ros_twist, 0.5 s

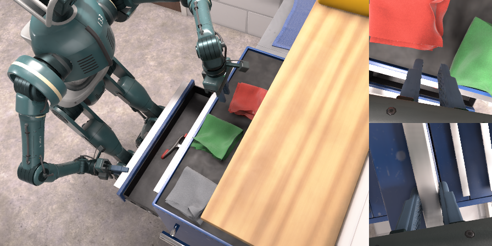R 253 -222 64, 94 33 0, 0 0 100, 24. L 579 52 474, 18 2 -98, 8 -100 -1, 22. Base. Camera 886 -516 1417, -34 38 -86, 86 49 -12

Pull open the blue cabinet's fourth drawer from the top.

right_twist: {linear: {x: -0.023, y: 0.000, z: 0.000}, angular: {x: 0.00, y: 0.00, z: 0.00}}
right_gripper: {position: 0.000}
left_twist: {linear: {x: 0.000, y: 0.000, z: 0.000}, angular: {x: 0.00, y: 0.00, z: 0.00}}
left_gripper: {position: 0.022}
cmd_vel: {linear: {x: 0.000, y: 0.000}, angular: {z: 0.000}}
